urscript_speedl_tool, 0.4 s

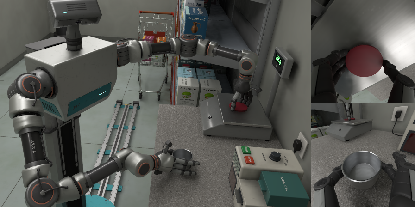R 154 802 979, 77 30 57, 60 -3 -80, 76, tips 0 -50 145, 23 78 145, 0 43 146, -23 78 145. L 475 733 1344, 1 100 0, -74 1 -67, 91, tips 0 57 144, 23 -45 147, 0 -51 147, -23 -47 147. Base. Camera 855, 3 49 87, 100 -5 0

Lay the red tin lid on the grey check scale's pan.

speedl(in_tool([0.051, 0.001, -0.017, 0.00, 0.00, 0.00]), a=5) # right
rq_move(133) # right
set_thumb([0.000, 0.000, 0.000]) # right
set_index([0.000, 0.000, 0.000]) # right
set_middle([0.000, 0.000, 0.000]) # right
set_ring([0.000, 0.000, 0.000]) # right
speedl(in_tool([-0.001, 0.000, -0.003, 0.00, 0.00, 0.00]), a=5) # left
rq_move(34) # left
set_thumb([0.000, 0.026, 0.000]) # left
set_index([0.000, -0.048, -0.002]) # left
set_middle([0.000, -0.026, 0.000]) # left
set_ring([0.000, -0.043, -0.002]) # left
set_base([0.000, 0.000, 0.000])
